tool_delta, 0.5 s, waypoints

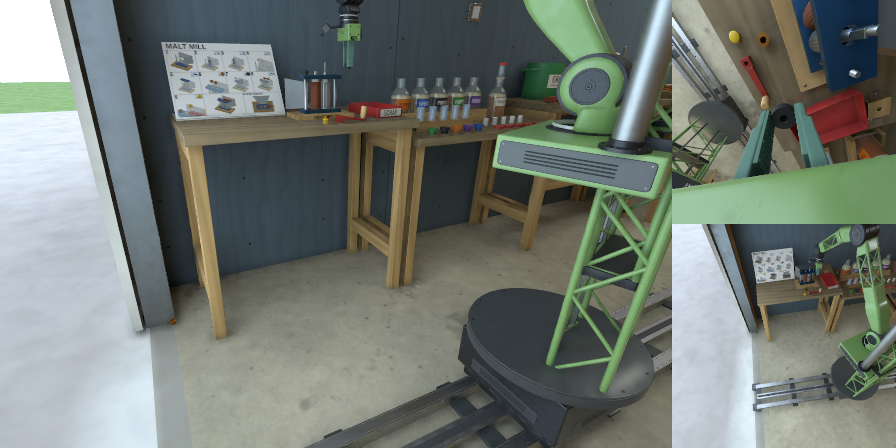R 45 32 1515, 0 100 0, -33 0 94, 27. Base. Camera 1018, 0 40 92, 100 -1 0

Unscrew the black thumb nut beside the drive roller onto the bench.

R499489553500500567473 B500500500
